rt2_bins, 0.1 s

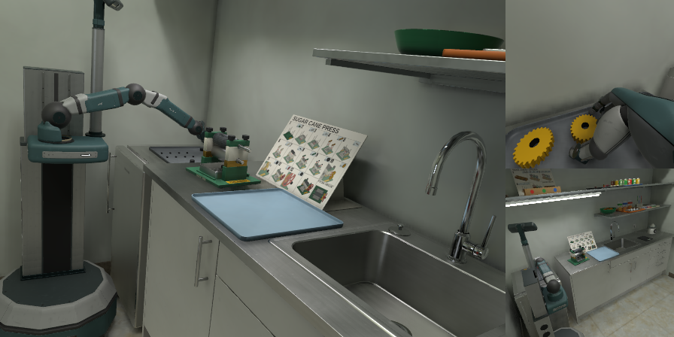R -69 825 867, -55 40 -73, 58 81 0, 45, tips 16 6 124, 15 88 125, 6 44 74. Base. Camera 1955 -131 1371, -84 49 -25, 47 87 12

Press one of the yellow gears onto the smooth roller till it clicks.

0 128 128 128 128 128 128 136 128 128 128 128 128 128 128 128 128 128 128 128
